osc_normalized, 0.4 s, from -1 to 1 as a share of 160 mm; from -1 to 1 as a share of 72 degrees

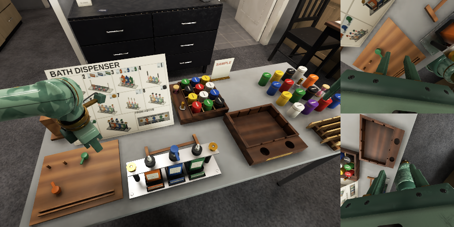R 415 -423 310, 1 1 -100, -71 -71 -1, 59. L 395 238 142, 0 0 -100, -69 -73 0, 34. Base. Head 0 51. Camera 152 0 592, 63 0 -78, 0 -100 0

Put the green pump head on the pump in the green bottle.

[0.000, 0.000, 0.000, 0.000, 0.000, 0.000, -0.07, 0.068, 0.428, -0.358, -0.003, 0.003, 0.478, 0.38, 0.000, 0.000, 0.000, 0.000, 0.000]
